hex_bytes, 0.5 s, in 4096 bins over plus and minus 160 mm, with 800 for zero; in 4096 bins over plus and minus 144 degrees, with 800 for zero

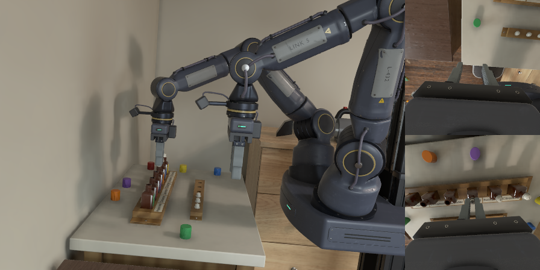R -110 285 1114, 0 100 0, 3 0 100, 11. L 91 210 796, 0 100 0, 3 0 100, 46. Base. Camera 383, 1 17 99, 100 -8 0

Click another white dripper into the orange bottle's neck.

8028047F3802801800CD780180080080080080094B800800800
